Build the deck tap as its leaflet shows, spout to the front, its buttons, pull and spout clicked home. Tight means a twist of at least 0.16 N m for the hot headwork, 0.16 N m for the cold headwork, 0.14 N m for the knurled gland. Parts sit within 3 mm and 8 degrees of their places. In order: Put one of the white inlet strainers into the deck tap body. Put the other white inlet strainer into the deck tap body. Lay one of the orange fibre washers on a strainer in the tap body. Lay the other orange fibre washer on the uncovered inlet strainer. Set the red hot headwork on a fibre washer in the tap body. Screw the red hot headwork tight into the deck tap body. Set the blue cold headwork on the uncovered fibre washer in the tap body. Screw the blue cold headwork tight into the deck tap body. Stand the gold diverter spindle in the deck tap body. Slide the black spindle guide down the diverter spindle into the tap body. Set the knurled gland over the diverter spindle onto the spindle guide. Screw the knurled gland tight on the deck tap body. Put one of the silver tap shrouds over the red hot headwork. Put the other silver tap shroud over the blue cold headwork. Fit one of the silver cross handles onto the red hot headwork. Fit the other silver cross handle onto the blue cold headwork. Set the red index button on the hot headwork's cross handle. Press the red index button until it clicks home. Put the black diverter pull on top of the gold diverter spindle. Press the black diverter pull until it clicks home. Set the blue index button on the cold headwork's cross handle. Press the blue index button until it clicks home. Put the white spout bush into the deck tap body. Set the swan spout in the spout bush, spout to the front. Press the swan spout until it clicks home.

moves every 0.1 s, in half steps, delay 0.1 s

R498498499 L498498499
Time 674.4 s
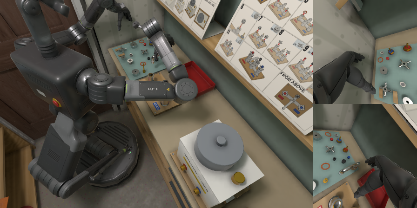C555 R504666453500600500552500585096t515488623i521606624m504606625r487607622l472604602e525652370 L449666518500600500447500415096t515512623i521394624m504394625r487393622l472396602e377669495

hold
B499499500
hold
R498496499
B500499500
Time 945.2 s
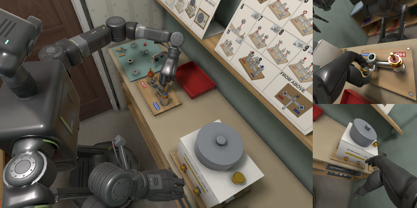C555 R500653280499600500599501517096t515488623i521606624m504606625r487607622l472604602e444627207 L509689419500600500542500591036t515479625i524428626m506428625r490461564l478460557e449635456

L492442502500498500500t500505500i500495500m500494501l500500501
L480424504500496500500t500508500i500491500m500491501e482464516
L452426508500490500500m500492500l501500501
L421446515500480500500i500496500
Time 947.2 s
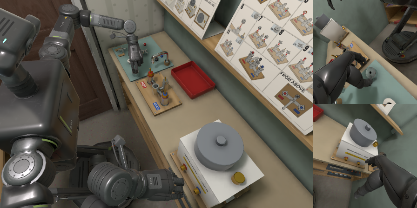C555 R500652280500600500599500517096t515488623i521606624m504606625r487607622l472604602e444627207 L465695452500600500478500598053t515487625i524419626m506419625r490460566l479461560e389629475

hold
L502498499
L504498499
hold
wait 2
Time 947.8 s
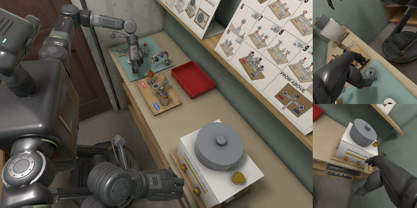C555 R500652280500600500599500517096t515488623i521606624m504606625r487607622l472604602e444627207 L465695452500600500478500598053t515487625i524419626m506419625r490460566l479461560e389629475

L502514499
L502530499
L502538499
L500534500t500497500i500503500m500503500
L500526500t500495500i500505500m500505500
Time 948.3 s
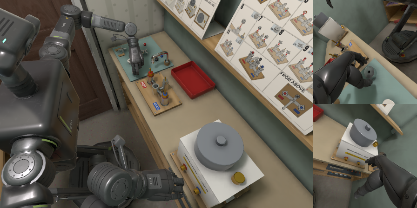C555 R500652280500600500599500517096t515488623i521606624m504606625r487607622l472604602e444627207 L465701452500600500478500598053t515487625i524419626m506419625r490460566l479461560e391630475

L500516500t500495500i500505500m500505500
L502508499t500496500i500505500m500505500
Lt500496500i500506500m500505500
Lt500495500i500506500m500505500
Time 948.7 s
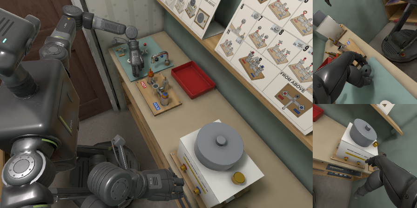C555 R500652280500600500599500517096t515488623i521606624m504606625r487607622l472604602e444627207 L465704452500600500478500598041t516482625i524426626m506425625r490460566l479461560e392631475

Lt499500500i500501500m500505500
Lt500498500i500502500m500501500
Lt500493499i500504499m500501499r500500499l500500499
Lt501488498i499506499m500503499r500500497l500500497
Lt501490498l501500497
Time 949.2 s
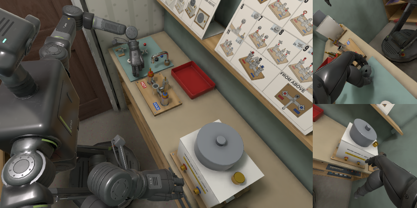C555 R500652280500600500599500517096t515488623i521606624m504606625r487607622l472604602e444627207 L465704452500600500478500598039t515481625i524428626m506428625r490460566l479461559e392631475

L499498498t501490498i499506499m500504499r500500497
Lr500500497l501499497
hold
Lt501490499i499507499m500505499r500500497l500500498
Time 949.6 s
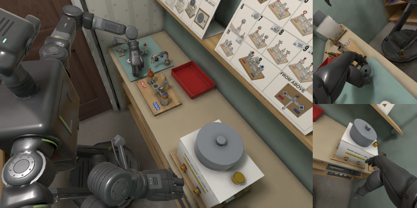C555 R500652280500600500599500517096t515488623i521606624m504606625r487607622l472604602e444627207 L465704452500600500478500598038t515480624i524428626m506428625r490460562l479461556e392631475

Lr500500497l500500498
L502496499t501489498l500500498
L502492499t501488498r500499498l500499498
L500480500r500499498
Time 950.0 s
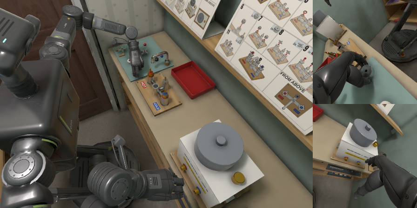C555 R500652280500600500599500517096t515488623i521606624m504606625r487607622l472604602e444627207 L465704452500600500478500598037t515481625i524428626m506429625r490460558l479460553e392631475

L500464500l500499499
L503440497r500499499l500499499
L507416494
L515400487
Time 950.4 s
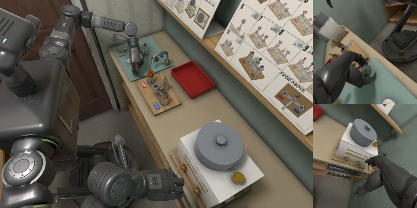C555 R500652280500600500599500517096t515488623i521606624m504606625r487607622l472604602e444627207 L465697451500600500478500598037t515481625i524428626m506429625r490459557l478459551e390630475

L527396479r499499499
L543402468t501487497i499507498m500505498
Re502500499 L556414458r499498499e557492502
L570436448i499508498
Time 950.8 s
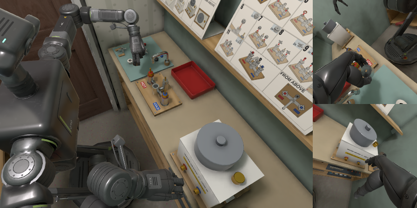C555 R500652280500600500599500517096t515488623i521606624m504606625r487607622l472604602e444627207 L470677448500600500478500598037t515480625i524428626m506429625r490458556l478459551e393628475

L580462440t501487498
L574496442
L558526455
L536540473
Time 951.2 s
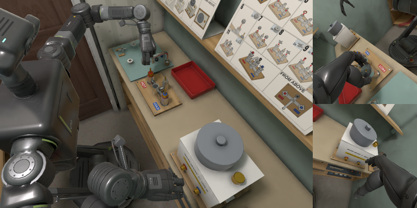C555 R500653280500600500599500517096t515488623i521606624m504606625r487607622l472604602e444627207 L487670435500600500478500598037t515481624i524428625m506429625r489457556l478459551e412628474

L515538489
L503524497
L498512501
hold
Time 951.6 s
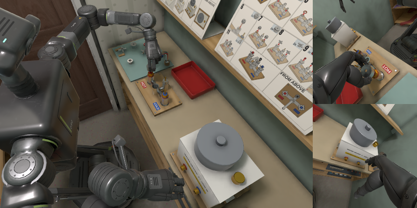C555 R500653280500600500599500517096t515488623i521606624m504606625r487607622l472604602e444627207 L490676433500600500478500598037t515481624i524428625m506429625r489457556l478459551e414630474

hold
hold
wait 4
L498504499
L498510499e496496501
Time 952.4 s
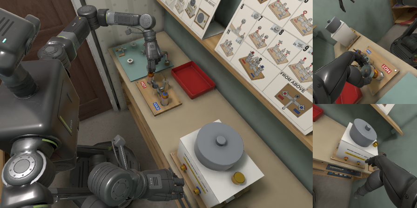C555 R500653280500600500599500517096t515488623i521606624m504606625r487607622l472604602e444627207 L490677433500600500478500598037t515481624i524428625m506429625r489457556l478459551e413630474

L498512501
L500508500
L500506500
L500506500
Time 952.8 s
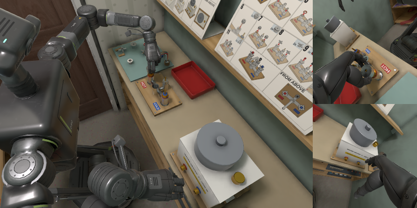C555 R500653280500600500599500517096t515488623i521606624m504606625r487607622l472604602e444627207 L490679433500600500478500598037t515481624i524428625m506429625r489457556l478459551e413630474

hold
hold
hold
L499516498
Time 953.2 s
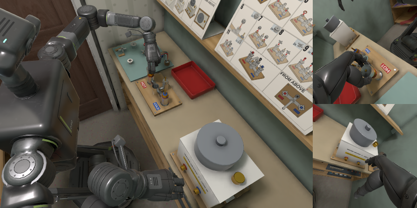C555 R500653280500600500599500517096t515488623i521606624m504606625r487607622l472604602e444627207 L490680433500600500478500598037t515480624i524428625m506429625r489457556l478459551e413630474

L499532498
L500536500
L500526500t501490498i499506499m500504499
L500514500t500497500i500502500m500501500
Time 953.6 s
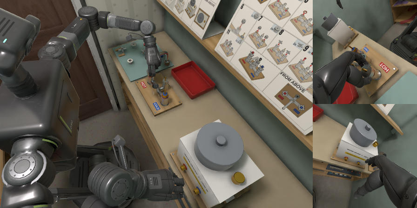C555 R500653280500600500599500517096t515488623i521606624m504606625r487607622l472604602e444627207 L490686433500600500478500598037t515481624i524428625m506429625r489457556l478459551e413631474

L500502500500502500500t500501500i500499500m500499500
L500498500t500501500i500499500m500499500
Lt500501500i500498500m500498500
Lt500502500i500498500m500497500
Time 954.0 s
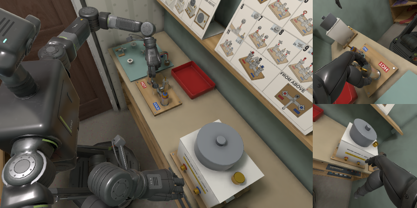C555 R500653280500600500599500517096t515488623i521606624m504606625r487607622l472604602e444627207 L490687433500600500479500598041t515483625i524426626m506427625r489457556l478459551e414632473

Lt500504500i500496500m500496500
Lt500503500i500496500m500496500r500501501l500501501
Lt500501500l501502503
Lr500502506l501502505
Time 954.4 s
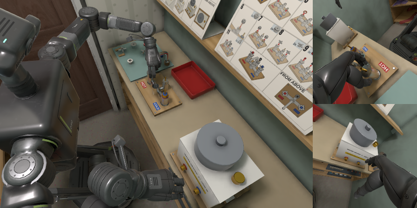C555 R500653280500600500599500517096t515488623i521606624m504606625r487607622l472604602e444627207 L490687433500600500479500598048t515486625i524422626m506423625r490458556l478459552e414632473

Lm500499500r500501504
Lr501503504
Lr500502503l500500502
Lr500501503
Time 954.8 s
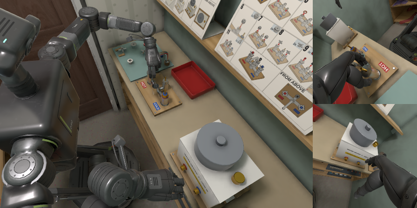C555 R500653280500600500599500517096t515488623i521606624m504606625r487607622l472604602e444627207 L490687433500600500479500598049t515485625i524422626m506422625r490461562l479461556e414632473

L500488500l500500502
L498470501r500500502
L497446505t500502500i500497500m500497500r500499502l501500502
L495428512502496499500
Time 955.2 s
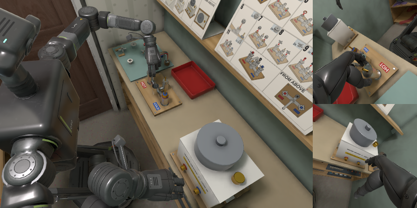C555 R500653280500600500599500517096t515488623i521606624m504606625r487607622l472604602e444627207 L490683433500600500479500598049t515485625i524422626m506421625r490461565l478461558e414631474

L486434531500486500500i500498500m500498500
L474460560500474500500
L469484578500466500500
L470496580500462500500
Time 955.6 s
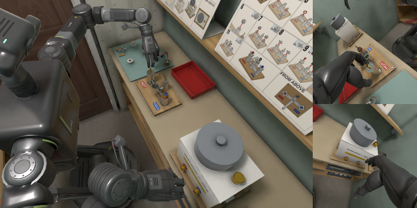C555 R500653280500600500599500517096t515488623i521606624m504606625r487607622l472604602e444627207 L485673444500600500464500593053t515487625i524419626m506419625r490460566l479461560e404628475

L473500571500462500500
L476502566500462500500
L478502559500462500500
L478504559500462500500
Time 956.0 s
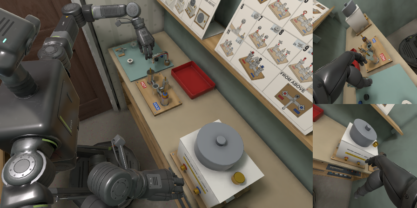C555 R500652280500600500599500517096t515488623i521606624m504606625r487607622l472604602e444627207 L480673458500600500440501580053t515487625i524419626m506419625r490460566l479461560e392628475

L479504556500462500500
L479504554501462502500
L481504554502460501500
L481506554502460499500e461502495
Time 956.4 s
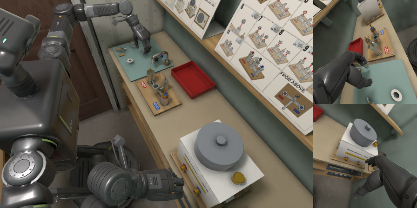C555 R500652280500600500599500517096t515488623i521606624m504606625r487607622l472604602e444627207 L476674468500600500423500564053t515487625i524419626m506419625r490460566l479461560e385627475

Re500498500 L480506552500462500500e463504495
L480506552500462500500e467502493
L482506551502462499500e467500493
L480510552500462500500
